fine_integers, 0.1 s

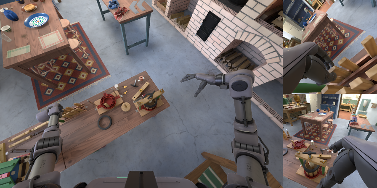R 461 -291 459, -26 42 -87, 86 52 0, 96, tips 15 -12 123, 26 105 124, 5 106 125, -16 106 122, -40 102 103. L 394 732 122, -8 15 -99, -88 -48 0, 16, tips 15 -31 124, 22 -61 126, 5 -62 125, -11 -40 66, -27 -38 60. Base. Head 0 69. Camera 216 0 981, 36 0 -93, 0 -100 0
46085,-29132,45852,-13175,-23268,-3402,9600,1505,-1206,12306,2592,10543,12444,500,10633,12532,-1610,10619,12174,-3973,10203,10318,39402,73217,12228,-26227,15471,2191,1605,1508,-3055,12432,2168,-6101,12577,500,-6219,12536,-1131,-4001,6561,-2706,-3771,5955,0,0,0,10,11990

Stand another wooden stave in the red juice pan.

46087,-29139,45851,-13174,-23268,-3404,9600,1499,-1201,12307,2592,10539,12445,500,10631,12533,-1610,10615,12175,-3972,10200,10320,39411,73168,11384,-26223,15463,2204,764,1508,-3458,12432,2068,-5451,12577,500,-5719,12534,-1153,-4054,6551,-2733,-3764,5964,13,9,-1,15,11989
